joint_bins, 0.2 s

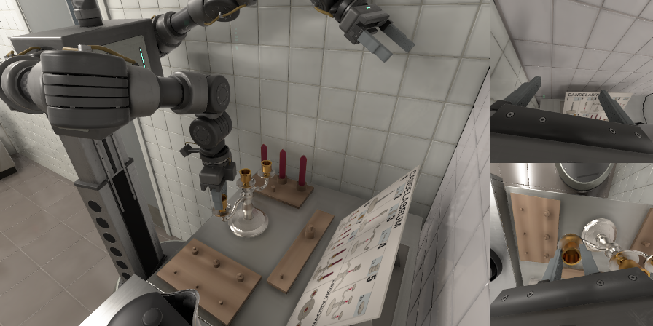R joints 101 27 -112 111 -71 3 167, 485 -193 1036, 0 0 -100, -9 100 0, 32. L joints 116 -22 131 31 47 2 47, 845 4 1371, 75 -40 -53, -46 -89 2, 110. Torso joints 857. Camera 742 -690 1507, -29 79 -54, 95 31 -5

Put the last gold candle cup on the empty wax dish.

128 128 128 128 128 128 129 96 128 128 128 127 128 128 128 255 128
